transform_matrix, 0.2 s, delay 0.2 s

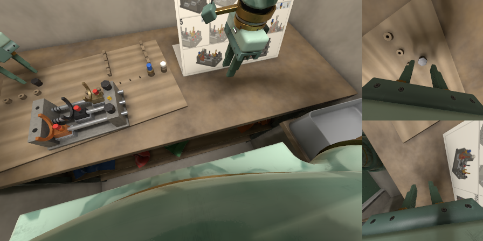R 415 -223 967, 0 1 -100, 99 -11 0, 30. L 620 421 900, 1 0 -100, 83 -56 1, 41. Base. Camera 165 -15 1253, 39 -10 -91, -25 -97 0
right matrix: 0.109 0.994 0.003 0.415 0.994 -0.109 0.007 -0.223 0.007 0.002 -1.000 0.967; gripper: 0.030
left matrix: 0.564 0.826 0.008 0.620 0.826 -0.564 -0.005 0.421 0.001 0.009 -1.000 0.900; gripper: 0.041
base: 0.000 0.000 0.000

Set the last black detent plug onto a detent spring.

right matrix: 0.110 0.994 0.004 0.415 0.994 -0.110 0.006 -0.223 0.007 0.004 -1.000 0.967
left matrix: 0.557 0.830 0.008 0.620 0.830 -0.557 -0.004 0.421 0.001 0.009 -1.000 0.882
